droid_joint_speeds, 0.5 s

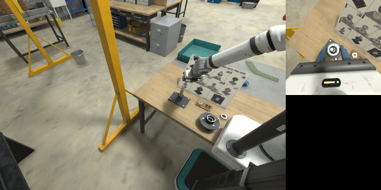R joints -89 25 112 -49 28 -95, 146 563 232, 36 36 -86, 71 -70 1, 44. Torso joints 614. Base. Camera -524 351 793, 47 46 -75, 69 -73 -1

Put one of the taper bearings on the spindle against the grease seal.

[-0.02, 0.14, -0.01, -0.19, -0.08, 0.23, 0.69, 0.000, 0.000, 0.000, 0.000]
